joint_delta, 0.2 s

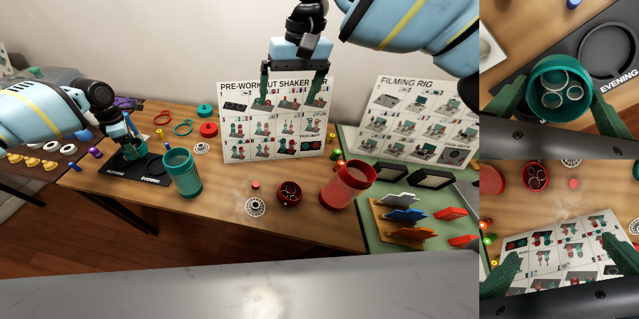R joints 130 27 -85 82 103 -104 57, 538 -142 308, 0 0 -100, 0 100 0, 110. L joints 111 43 -95 66 91 -83 140, 611 368 90, 0 0 -100, -89 -46 0, 83. Torso joints 434. Base. Camera 175 -4 519, 63 -4 -77, -6 -100 0

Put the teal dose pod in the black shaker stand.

R501500500500500499500500 L487518503451499509514490
